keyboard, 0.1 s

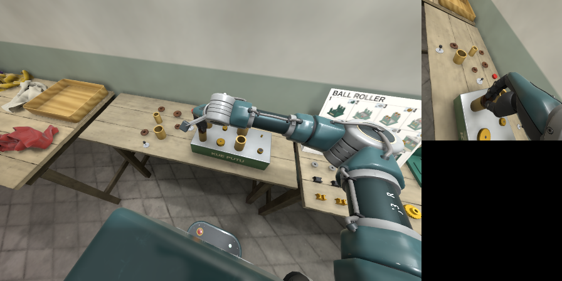R -38 450 380, 0 100 9, -49 -7 87, 5, tips 15 36 124, 24 54 125, 6 58 125, -10 43 56, -22 42 51. Base. Camera 619, 0 82 57, 100 0 0

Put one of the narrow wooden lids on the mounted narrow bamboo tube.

> f2 x5 thumb 0 -5 1 index 0 2 1 middle 0 3 1
